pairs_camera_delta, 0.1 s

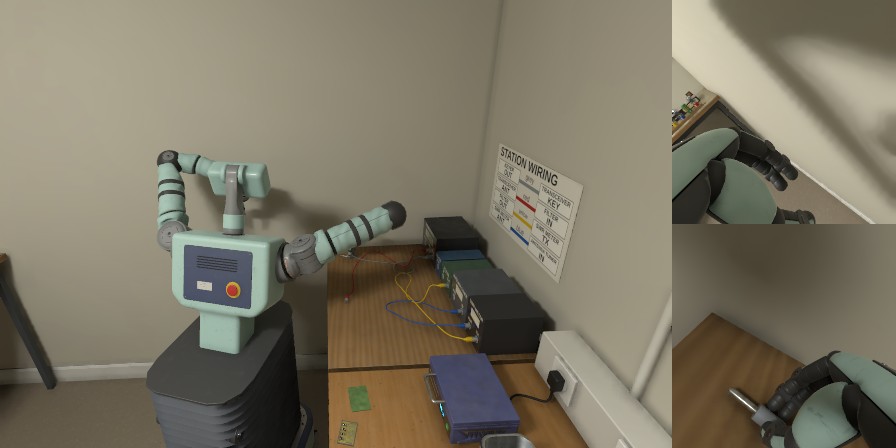R 64 135 1622, -13 88 46, 24 -42 88, 10, tips 13 30 103, 19 52 105, 5 53 104. L -406 -30 1528, 8 82 57, 96 8 -26, 28, tips 13 -19 105, 20 -59 105, 5 -60 105. Base. Camera 822, -4 -91 -42

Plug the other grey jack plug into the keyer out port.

R: position x=+1 y=+4 z=+1 grip=+13 thumb thumb_x=-1 thumb_y=-8 thumb_z=+1 index index_x=+1 index_y=+5 index_z=+1 middle middle_x=+0 middle_y=+3 middle_z=+1 | L: position x=+0 y=+0 z=+0 grip=+1 thumb thumb_x=+0 thumb_y=+0 thumb_z=+0 index index_x=-1 index_y=+0 index_z=+0 middle middle_x=-1 middle_y=+0 middle_z=+0 | base forward=+0 left=+0 turn_left=+0.0
